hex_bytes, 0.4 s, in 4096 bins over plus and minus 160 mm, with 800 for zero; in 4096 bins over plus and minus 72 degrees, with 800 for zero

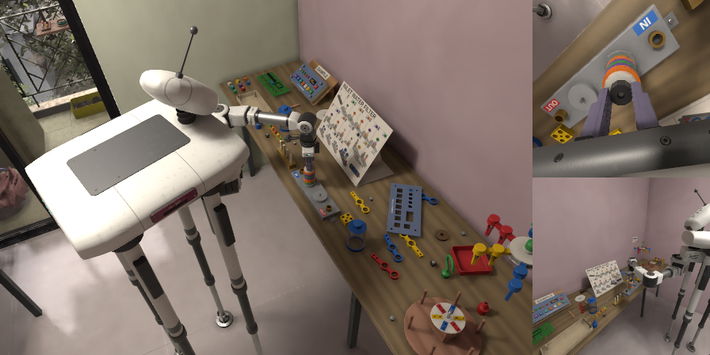R 67 1198 1271, 1 100 0, 7 0 100, 25. Base. Camera 1334, -7 70 71, 100 10 0

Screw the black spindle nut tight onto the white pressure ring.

800800800800800800A73800800800
